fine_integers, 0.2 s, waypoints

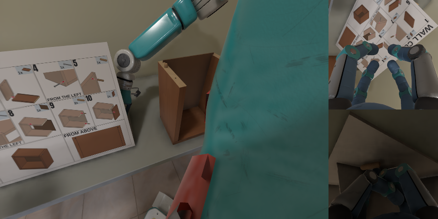R 421 -226 10, 2 55 -83, -69 61 39, 0, tips 0 24 83, -12 0 99, 0 14 123, -13 0 123. L 441 128 341, 38 -44 -82, 76 65 1, 23, tips 0 18 123, 18 0 123, 0 -18 123, -18 0 123. Base. Head -60 45. Camera 117 -70 353, 36 -61 -71, -86 -51 0
42117,-22554,975,-10288,26049,7723,0,0,2421,8298,-1248,0,9855,0,1351,12291,-1325,0,12294,44069,12772,34150,10702,23238,-3346,2304,0,1808,12335,1835,0,12346,0,-1836,12292,-1803,0,12342,0,0,0,-10396,7844

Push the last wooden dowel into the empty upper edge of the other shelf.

42708,-23059,840,-10292,26068,7701,52,0,2347,8438,-1487,0,9514,0,1431,12355,-1340,0,12327,44113,12749,34126,10702,23243,-3346,2345,0,1795,12332,1846,0,12343,0,-1898,12330,-1815,0,12339,0,-2,7,-10373,7840
